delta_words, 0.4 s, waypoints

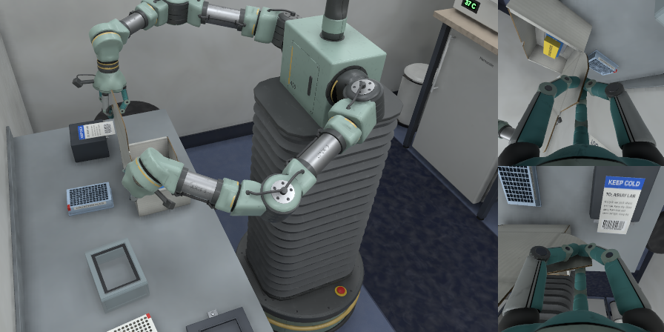R -387 841 1185, -6 100 -8, 13 8 99, 0, tips 0 -11 143, 2 -1 143, -9 4 143. L -259 843 879, -34 74 58, -20 55 -81, 0, tips 0 6 145, 8 -5 146, -5 -2 145. Base. Camera 1842, 3 66 75, 100 -4 0

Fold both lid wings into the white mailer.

R right 14 away 5 tipaway 1 cw 15 tipright 3 open 15t500516490i476488478m524487482 L right 15 down 1 away 8 tipaway 1 ccw 12 tipright 2 open 30t500477483i468518472m528516474 B500500500
